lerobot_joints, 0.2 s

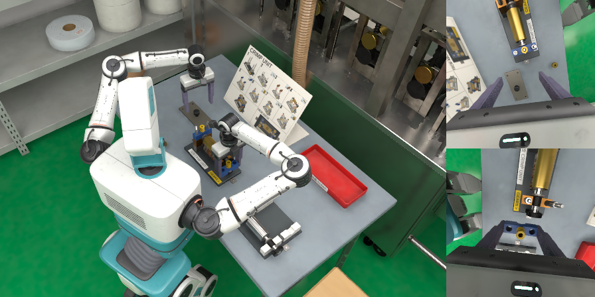R joints 112 32 -100 115 -72 84 9, 371 -94 128, 0 0 -100, 95 -31 0, 84. L joints 123 26 -115 76 120 -89 106, 529 166 206, 1 0 -100, -89 46 0, 100. Torso joints 338. Base. Camera -440 -624 1422, 53 36 -77, 57 -82 0
{"right_j1.pos": 112.0, "right_j2.pos": 31.7, "right_j3.pos": -99.8, "right_j4.pos": 115.5, "right_j5.pos": -72.4, "right_j6.pos": 83.9, "right_j7.pos": 9.3, "right_grip.pos": 65, "left_j1.pos": 122.5, "left_j2.pos": 25.5, "left_j3.pos": -114.8, "left_j4.pos": 75.7, "left_j5.pos": 120.0, "left_j6.pos": -88.8, "left_j7.pos": 106.2, "left_grip.pos": 78, "t1.pos": 337.8, "forward.pos": 0.0, "left.pos": 0.0, "turn_left.pos": 0.0}

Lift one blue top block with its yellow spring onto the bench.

{"right_j1.pos": 108.9, "right_j2.pos": 35.4, "right_j3.pos": -103.4, "right_j4.pos": 122.1, "right_j5.pos": -78.0, "right_j6.pos": 80.1, "right_j7.pos": 12.0, "right_grip.pos": 57, "left_j1.pos": 125.2, "left_j2.pos": 24.5, "left_j3.pos": -114.4, "left_j4.pos": 82.9, "left_j5.pos": 122.5, "left_j6.pos": -86.9, "left_j7.pos": 119.1, "left_grip.pos": 78, "t1.pos": 338.3, "forward.pos": -0.2, "left.pos": 0.0, "turn_left.pos": 0.0}
